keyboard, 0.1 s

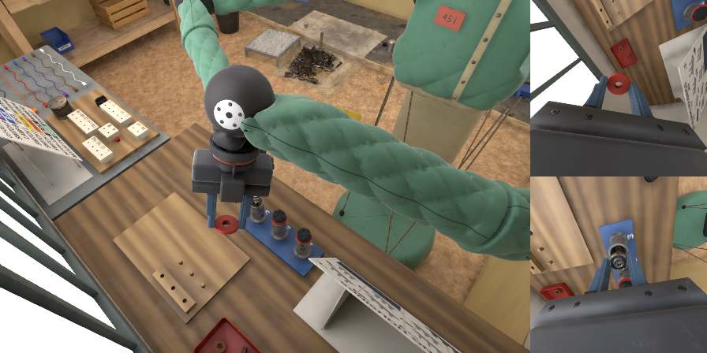R -62 727 503, 0 100 0, 68 0 74, 31. L -85 458 266, -19 95 -26, 98 21 4, 39. Base. Camera 888, -4 79 61, 100 5 0

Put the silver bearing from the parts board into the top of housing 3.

R> f6 x30 L> x38
